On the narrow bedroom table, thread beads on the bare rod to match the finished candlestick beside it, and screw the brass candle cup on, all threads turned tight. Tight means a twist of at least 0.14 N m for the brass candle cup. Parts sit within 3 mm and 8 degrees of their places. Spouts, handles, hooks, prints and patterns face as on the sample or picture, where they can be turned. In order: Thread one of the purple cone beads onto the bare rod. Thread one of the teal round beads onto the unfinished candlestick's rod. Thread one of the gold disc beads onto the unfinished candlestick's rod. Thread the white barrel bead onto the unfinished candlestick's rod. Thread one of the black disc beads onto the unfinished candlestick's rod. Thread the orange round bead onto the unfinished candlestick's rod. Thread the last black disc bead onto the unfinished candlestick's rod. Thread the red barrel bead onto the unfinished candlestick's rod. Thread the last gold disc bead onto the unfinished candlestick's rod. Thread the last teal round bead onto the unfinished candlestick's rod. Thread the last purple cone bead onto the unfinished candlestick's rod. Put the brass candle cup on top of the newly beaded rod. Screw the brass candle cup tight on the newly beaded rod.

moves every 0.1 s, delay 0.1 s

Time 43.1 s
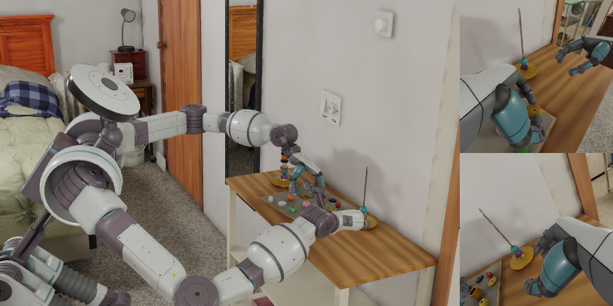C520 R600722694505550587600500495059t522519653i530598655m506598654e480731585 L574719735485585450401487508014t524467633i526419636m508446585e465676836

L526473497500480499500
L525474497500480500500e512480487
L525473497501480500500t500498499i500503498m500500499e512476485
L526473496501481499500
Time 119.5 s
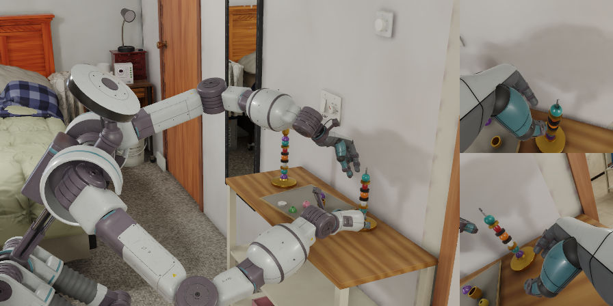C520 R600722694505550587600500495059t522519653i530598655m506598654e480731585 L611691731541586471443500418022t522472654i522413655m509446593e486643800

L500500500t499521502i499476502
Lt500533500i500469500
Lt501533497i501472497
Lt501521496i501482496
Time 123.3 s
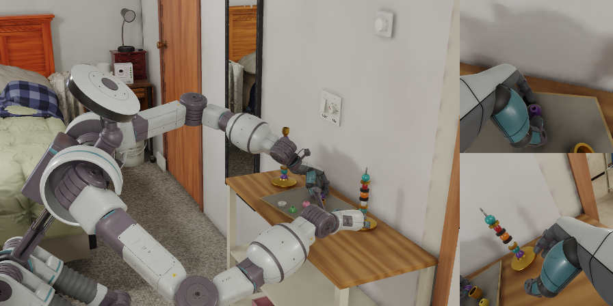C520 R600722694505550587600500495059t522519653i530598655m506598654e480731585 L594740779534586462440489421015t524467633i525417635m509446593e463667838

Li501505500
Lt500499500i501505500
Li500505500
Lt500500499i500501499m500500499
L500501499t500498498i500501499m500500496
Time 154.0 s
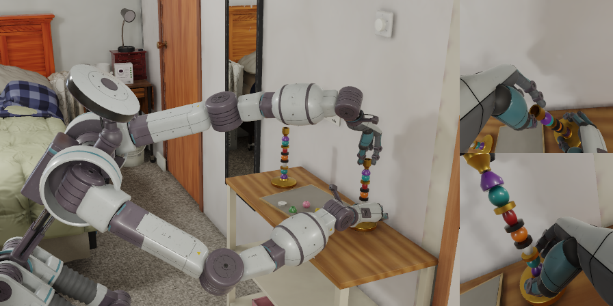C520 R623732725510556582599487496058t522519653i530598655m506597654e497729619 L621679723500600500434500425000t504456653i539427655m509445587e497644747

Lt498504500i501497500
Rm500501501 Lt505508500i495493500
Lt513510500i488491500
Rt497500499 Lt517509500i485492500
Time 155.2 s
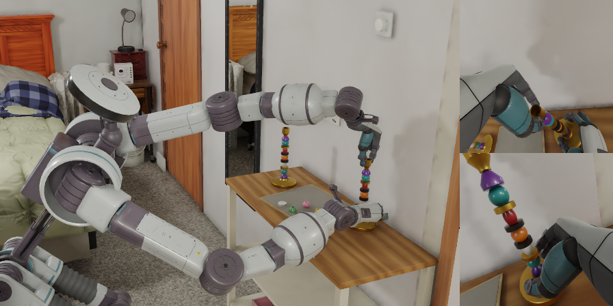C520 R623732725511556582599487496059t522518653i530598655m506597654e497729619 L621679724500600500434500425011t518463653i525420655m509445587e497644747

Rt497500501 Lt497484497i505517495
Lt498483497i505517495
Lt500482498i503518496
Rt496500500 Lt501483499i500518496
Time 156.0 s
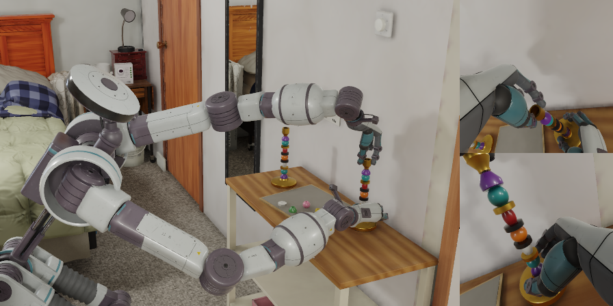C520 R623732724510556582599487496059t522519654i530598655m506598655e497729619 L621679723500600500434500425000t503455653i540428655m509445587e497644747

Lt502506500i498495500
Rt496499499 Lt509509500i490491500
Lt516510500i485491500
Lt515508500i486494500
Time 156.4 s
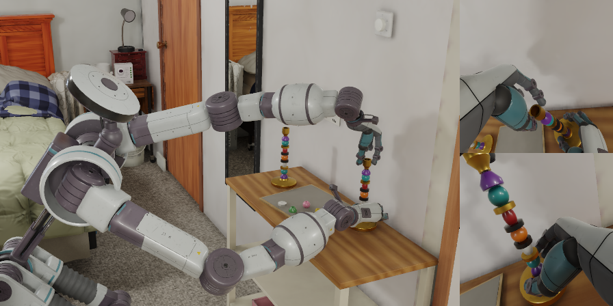C520 R623732725510556582599487496059t522519653i530598655m506598654e497729619 L621679724500600500434500425010t508463654i535420655m509445587e497644747

Lt510500499i492501500
Lt505491498i497510498
Lt502485497i500515497
Lt499486497i502516496
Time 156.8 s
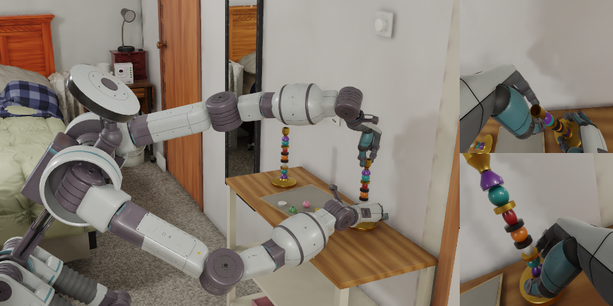C520 R623732725510556582599487496059t522518653i530598655m506598654e497729619 L621679724500600500434500425012t521464653i524419654m509445587e497644747

Rm499500501 Lt498486497
Lt498486497i504515496
Rt496500500 Lt497485497i504516496
Rm499501500 Lt497484497i505516496
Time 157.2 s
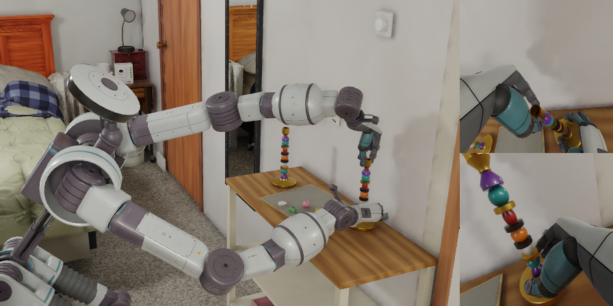C520 R623732725511556582599487496059t522518653i530598655m506597655e497729619 L621679724500600500434500425010t518463653i526420655m509445587e497644747

Lt497483498i505517496
Lt499483498i504518496
Lt501483498i502518496
Lt503483498
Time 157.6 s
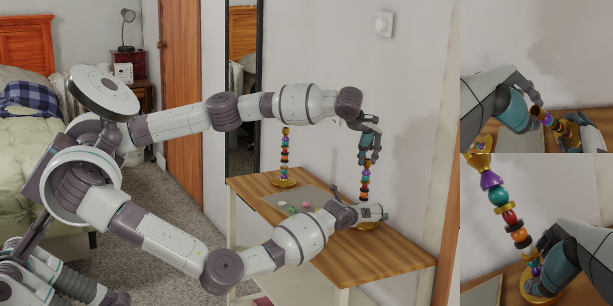C520 R623732725510556582599487496059t522518653i530598655m506598654e497729619 L621679723500600500434500425003t508458653i536425655m509445587e497644747

Rt496500500 Lt497498500i503503499
Lt496501500i504500499
Lt496503500i504499499
Lt499504500i500496500
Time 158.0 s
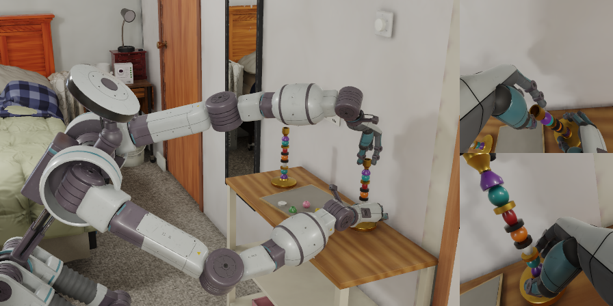C520 R623732725510556582599487496059t522518653i530598655m506598654e497729619 L621679723500600500434500425000t503457653i541427655m509445587e497644747

Lt506508500i494492500
Lt514510500i487491500
Lt517509500i485493500
Lt512503500i489498500
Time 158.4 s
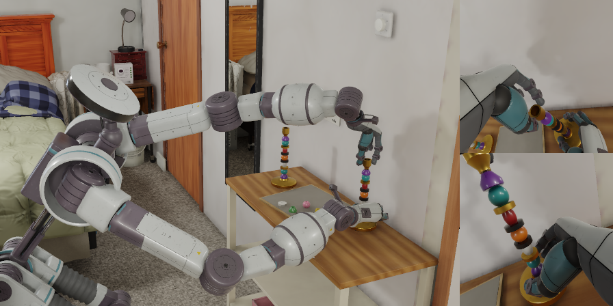C520 R623732725510556582599487496059t522518653i530598655m506598654e497729619 L621679724500600500434500425015t515467654i529418655m509445587e497644747

Lt507494499i495506499
Rm500500501 Lt503486498i499514498
Lt502485497i501516497
Lt498486497
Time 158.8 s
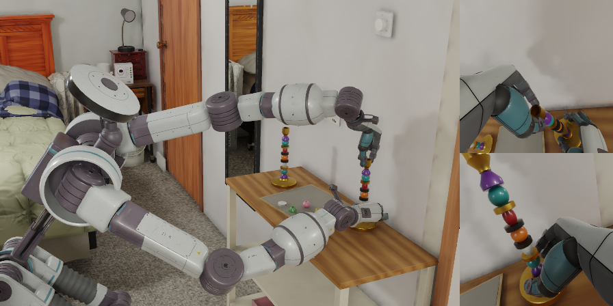C520 R623732725510556582599487496059t522518653i530598655m506598655e497729619 L621679724500600500434500425011t521464653i523420655m509445587e497644747

Li503515496
Lt497485497i505516496
Rm500501500 Lt497485497i506516496
Lt497484497i505517495
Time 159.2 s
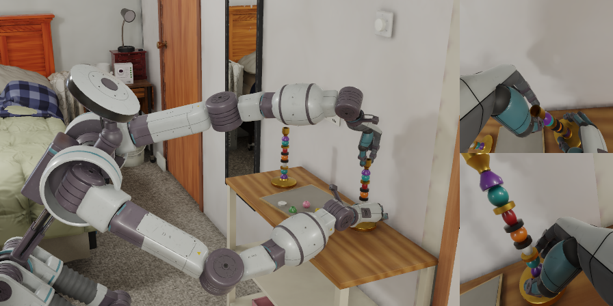C520 R623732724511556582599487496059t522518653i530598655m506597655e497729619 L621679724500600500434500425010t516463653i527421655m509445587e497644747

L501502500t498483497i504517495
Rm499501500 Lt500482497i503518495
Lt502483498
Lt504484499i498516496
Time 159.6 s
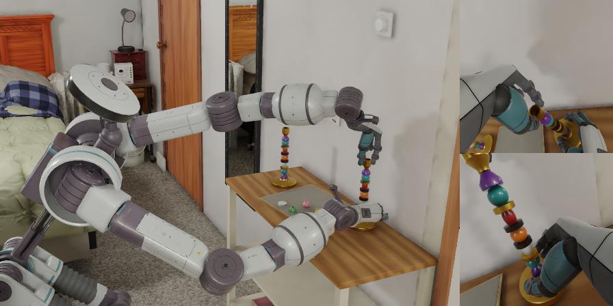C520 R623732724510556582599487496059t522518653i530598655m506598655e497729619 L621679723500600500434500425001t507457653i537427655m509445587e497644747

Rm499500500 Lt497500501i503501500
Lt495503500i504498500
Lt497504500i503496500
Lt503507500i497493500
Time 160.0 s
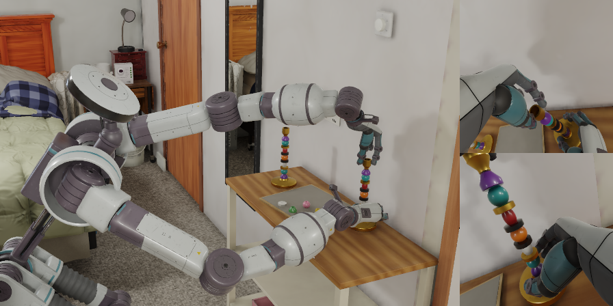C520 R623732725510556582599487496059t522518653i530598655m506598654e497729619 L621679723500600500434500425001t502457653i541427655m509445587e497644747

Lt511510500i489491500
Lt516510500i484491500
Lt515505500i487496500
Lt509498499i493503499
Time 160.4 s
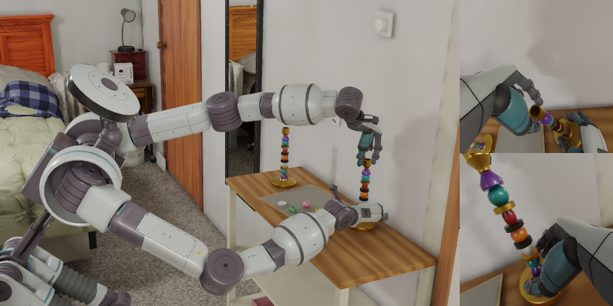C520 R623732725510556582599487496059t522518653i530598655m506598654e497729619 L621679724500600500434500425016t515467654i528417655m509445587e497644747

Lt504489498i498511498
Rt495500499 Lt503485497i501515497
Lt499486497i502515497
Lt498487497i503515496
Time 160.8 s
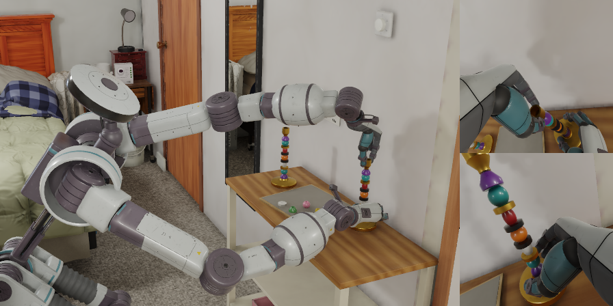C520 R623732725510556582599487496059t522518653i530598655m506598654e497729619 L621679724500600500434500425011t521464653i524420655m509445587e497644747

Lt497486497i504515496
Lt497485497i505516496
Lt497484497i505516496
Lt498483497i504517495
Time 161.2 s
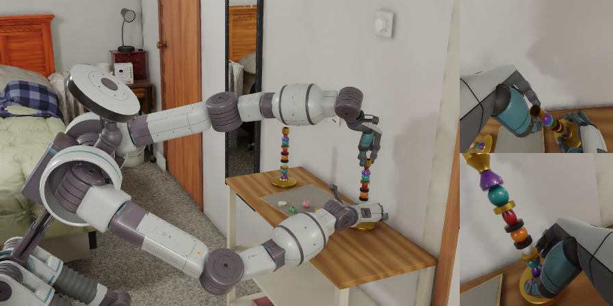C520 R623732725511556582599487496059t522518653i530598655m506598654e497729619 L621679723500600500434500425009t515463653i529422655m509445587e497644747

Rt495501500 Lt499482498i502517496
Lt501482498i501517495
Lt503483498i499516495
Lt497498500i503503500
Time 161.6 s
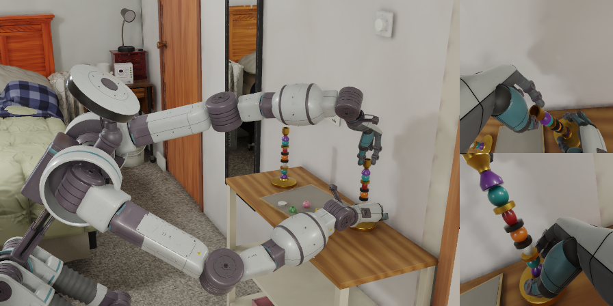C520 R623732725511556582599487496059t522518653i530598655m506598654e497729619 L621679723500600500433500425000t506456653i537427655m509445587e497644746

Lt496502500i504500500
Lt496503500i504498500
Lt500505500i500495500
Lt508509500i493491500
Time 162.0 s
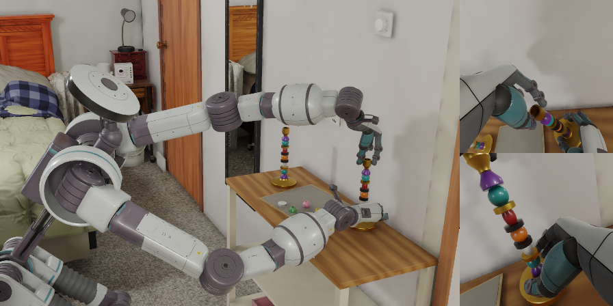C520 R623732725510556582599487496059t522518653i530598655m506598654e497729619 L621679724500600500434500425002t501458653i542427655m509445587e497644747

Lt515510500i486491500
Lt516508500i484493500
Lt511501499i490500499
Lt506492498i496508498
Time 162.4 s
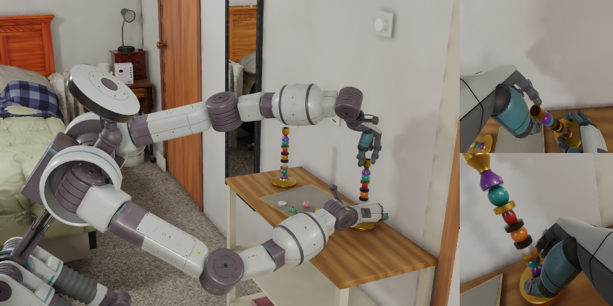C520 R623732725510556582599487496059t522518653i530598655m506598654e497729619 L621679724500600500434500425017t518468653i526416655m509445587e497644747

Lt503486497i500515497
Lt499486498i502516497
hold
Lt498486497i504515496
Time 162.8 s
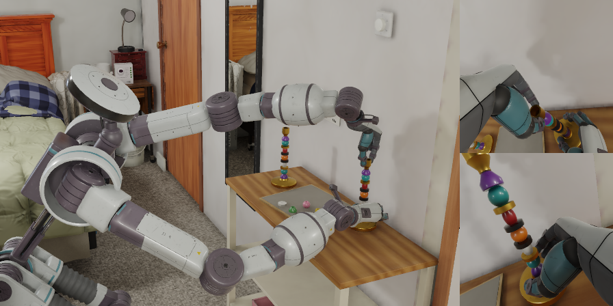C520 R623732725510556582599487496059t522518653i530598655m506598654e497729619 L621679724500600500434500425011t520464653i524420655m509445587e497644747

Lt497485497i504515496
Lt497484497i505516496
Rt495501500 Lt497483497i505517495
Lt499483497i504517495
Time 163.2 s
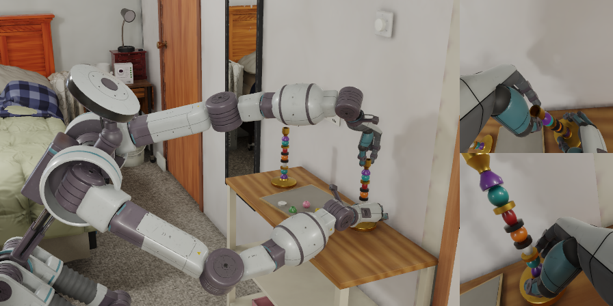C520 R623732725510556582599487496059t522518653i530598655m506598654e497729619 L621679723500600500434500425008t513462653i530422655m509445587e497644746

Lt500483498i502518495
Lt503483499i500517496
Lt497497500i503504500
Lt496501500i503500500
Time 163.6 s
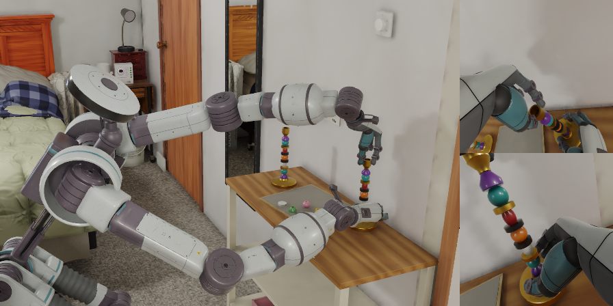C520 R623732725510556582599487496059t522519654i530598655m506598654e497729619 L621679723500600500434500425000t504455653i539428655m509445587e497644746

Lt496503500i504498500
Rm500499501 Lt498504500i501497499
Lt505507500i495493500
Lt513510500i488491500
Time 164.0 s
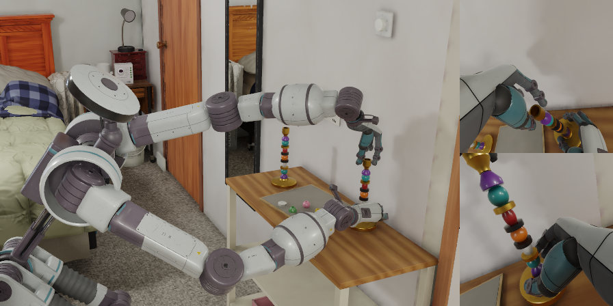C520 R623732724510556582599487496059t522518654i530598655m506597655e497729619 L621679724500600500434500425005t503460653i540424655m509445587e497644747

Lt517509500i485492500
Rm499500500 Lt513504500i488497500
Lt508496499i494505499
Lt504488498i499512498
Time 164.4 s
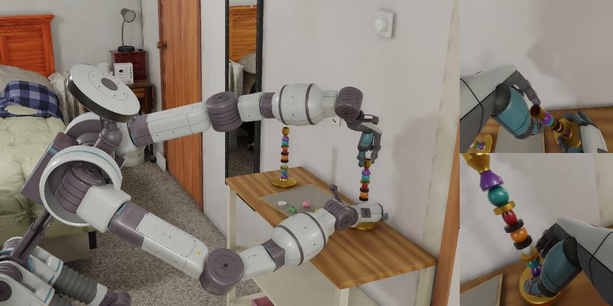C520 R623732724511556582599487496059t522518654i530598655m506597655e497729619 L621679724500600500434500425016t519468653i525417655m509445587e497644747

Rt496501499 Lt502484497i501515497
Lt498486497i502515496
Rm500500499 Li503515496
Lt497486497i504515496
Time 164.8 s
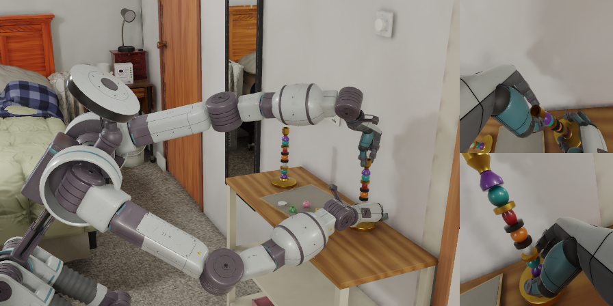C520 R623732725511556582599487496059t522518653i530598655m506597655e497729619 L621679724500600500434500425011t519463653i524420655m509445587e497644747

Lt497485497i505516496
Rm499500500 Lt497484497i505517495
Lt498483497i504517495
Lt500482498i503517496
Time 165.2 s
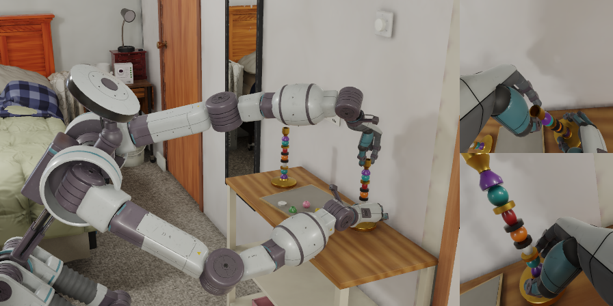C520 R623732725510556582599487496059t522518653i530598655m506598654e497729619 L621679723500600500434500425007t511461653i532423655m509445587e497644747

Lt502482498i501517496
Rm499499501 Li499516496
Rt495501500 L501502501t497499500i503502499
Lt496502500i504498499
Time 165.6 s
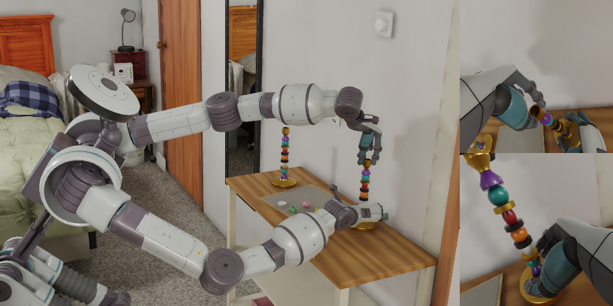C520 R623732725510556582599487496059t522518653i530598655m506598654e497729619 L621679723500600500434500425000t505455653i539429655m509445587e497644747

Lt496503500i503497500
Lt501506500i498494500
Lt510509500i491491500
Lt516510500i485491500
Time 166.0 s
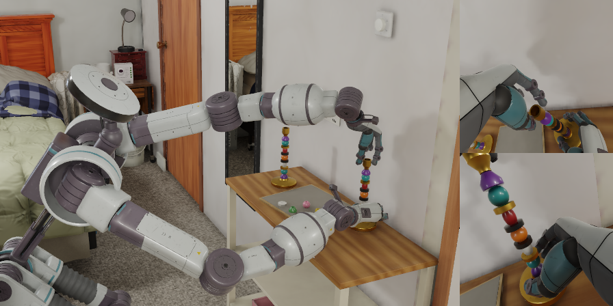C520 R623732725511556582599487496059t522518653i530598655m506598655e497729619 L621679724500600500434500425005t503460653i540424654m509445587e497644747

Lt515508500i485494500
Lt510500500i491501500
Lt505491499i497510499
Rt496502500 Lt503484497i501515497
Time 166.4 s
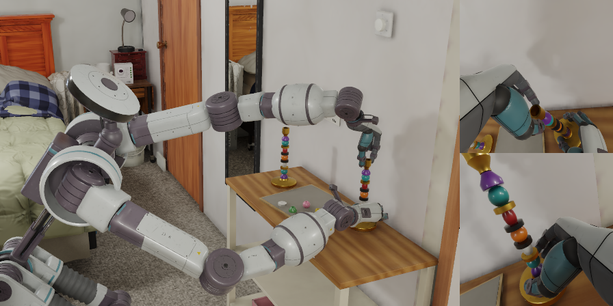C520 R623732725511556582599487496059t522518653i530598655m506597655e497729619 L621679724500600500434500425015t520467653i524418655m509445587e497644747

Lt499486497i502516496
Lt498487497i503515496
Lt497486497i504515496
Rm500500499 Lt497485497i505516496
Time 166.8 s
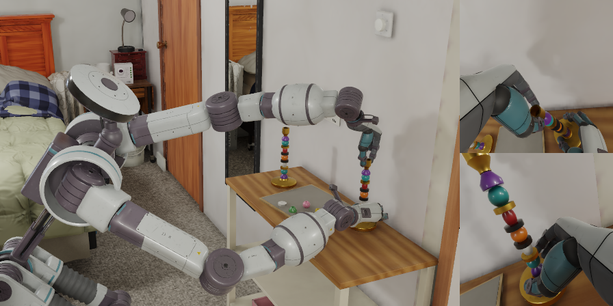C520 R623732725510556582599487496059t522518654i530598655m506597655e497729619 L621679724500600500434500425011t519463653i525420655m509445587e497644747

Lt497484497i505516496
Lt498483497i504517495
Lt499483498i503517496
Lt501483498i502517496
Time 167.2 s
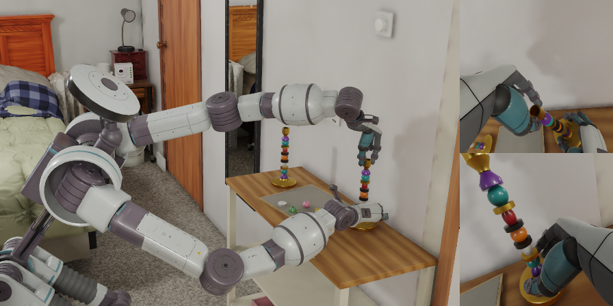C520 R623732725510556582599488496059t522519654i530598655m506598654e497729619 L621679723500600500434500425006t510460653i533423655m509445587e497644747

Rt495501499m500499501 Lt503483498i500517495
Lt497497500i503503499
Lt496501501i503500500
Lt496503500i504498500
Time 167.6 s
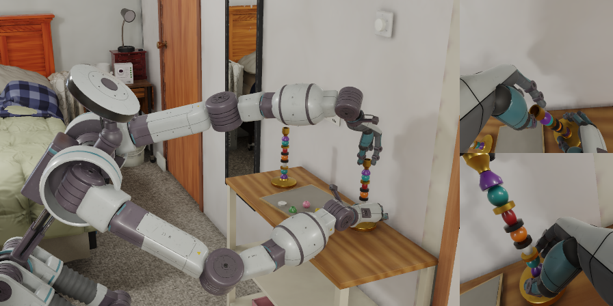C520 R623732725510556582599487496059t522518653i530598655m506598655e497729619 L621679723500600500434500425000t503456653i539428655m509445587e497644747

Lt500504500i501496500
Lt507508500i494492500
Rm499500500 Lt514510500i487491500
Lt516509500i484492500
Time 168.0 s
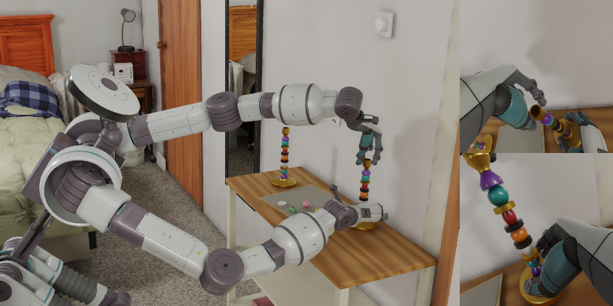C520 R623732725511556582599487496059t522518653i530598655m506598655e497729619 L621679724500600500434500425009t506462654i537422655m509445587e497644747

Lt512503499i489498499
Lt507494499i495507499
Lt504487498i500514498
Rm499499500 Lt502485497i501516497
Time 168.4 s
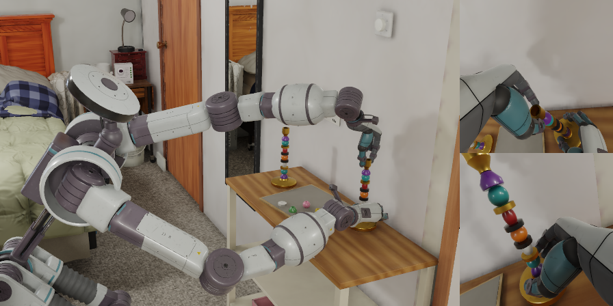C520 R623732725511556582599487496059t522518653i530598655m506598654e497729619 L621679724500600500434500425013t521465653i524419655m509445587e497644747

Lt498486497i502515496
Li503515496
Rt495502500 Lt497485497i505515496
Lt497485497i506516496
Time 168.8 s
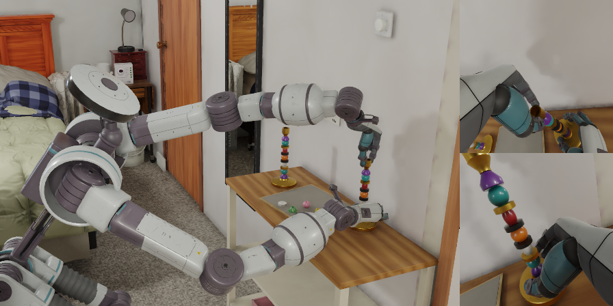C520 R623732725511556582599487496059t522518653i530598655m506598654e497729619 L621679724500600500434500425011t518463653i525420655m509445587e497644747

Lt497483497i505517495
Lt498483497i504517495
Lt500483498i502517496
Lt502483498i500517496
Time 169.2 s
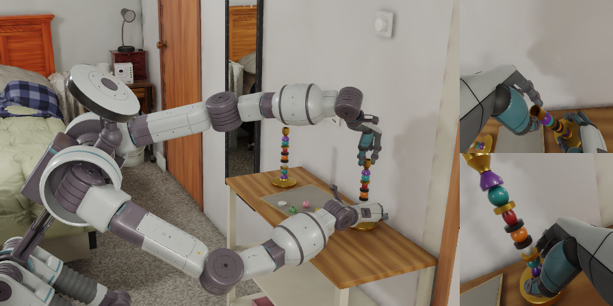C520 R623732725510556582599487496059t522518653i530598655m506598654e497729619 L621679723500600500434500425004t509459653i535424655m509445587e497644747

Rm500499500 Li498516496
Lt497499500i504501499
Lt496502500i505498499
Lt497504501i503497500
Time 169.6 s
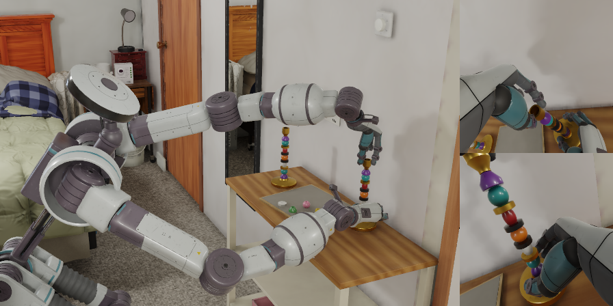C520 R623732725510556582599487496059t522519653i530598655m506598655e497729619 L621679723500600500434500425000t503457653i541428654m509445587e497644747

Lt503507500i497493500
Lt511509500i489491500
Lt516509500i484491500
Rt495501499 Lt514506500i486496500
